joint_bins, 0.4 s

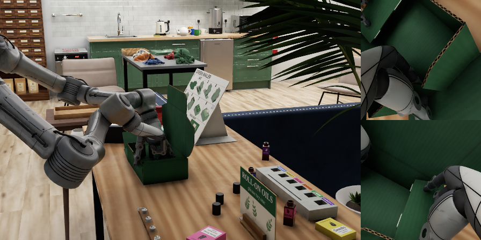R joints 41 37 -62 115 14 -84 79, 612 -88 71, 7 7 -100, 100 -3 7, 78, tips 8 -12 132, 19 117 133, 7 47 80, -11 44 71. L joints 46 34 -53 92 61 -66 -37, 662 103 4, 21 22 -95, -5 98 21, 0, tips 18 -38 121, 21 -53 119, 7 -49 68, -11 -47 60. Torso joints 721. Base. Camera 329 -1430 571, 26 93 -26, 96 -27 -1

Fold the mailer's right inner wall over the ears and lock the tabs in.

130 130 125 128 130 129 129 163 129 129 128 129 124 129 128 128 128 128 128 128 128 128 128 128 128 128 128 1 128 128 128 128 128 128 128 128 128 128 128 128 128 128 128 128
